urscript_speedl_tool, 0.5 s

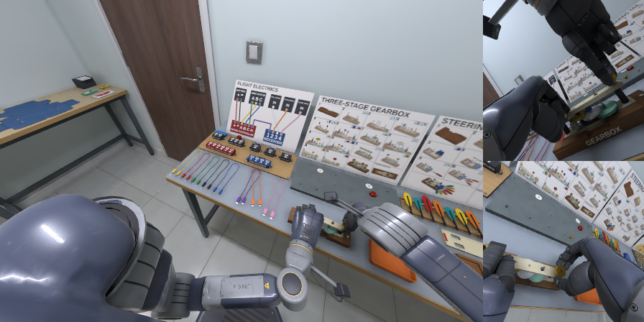R 326 490 213, 0 100 0, 67 0 75, 18, tips 15 29 124, 24 61 126, 6 62 125, -10 43 56, -22 42 51. L 232 502 255, 35 63 69, -28 77 -57, 0, tips 21 -44 80, 17 -47 124, 6 -43 74, -10 -40 66, -22 -38 60. Base. Camera 573, 0 70 71, 100 0 0

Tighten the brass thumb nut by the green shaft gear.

speedl(in_tool([0.000, 0.001, 0.001, 0.01, -0.01, -0.18]), a=5) # right
rq_move(247) # right
set_thumb([-0.003, -0.011, 0.003]) # right
set_index([0.002, 0.008, 0.003]) # right
set_middle([0.000, 0.003, 0.001]) # right
set_ring([0.000, 0.000, 0.000]) # right
set_little([0.000, 0.000, 0.000]) # right
speedl(in_tool([0.000, 0.000, 0.000, 0.00, 0.00, 0.00]), a=5) # left
rq_move(255) # left
set_thumb([0.000, 0.000, 0.000]) # left
set_index([0.000, 0.000, 0.000]) # left
set_middle([0.000, 0.000, 0.000]) # left
set_ring([0.000, 0.000, 0.000]) # left
set_little([0.000, 0.000, 0.000]) # left
set_base([0.000, 0.000, 0.000])
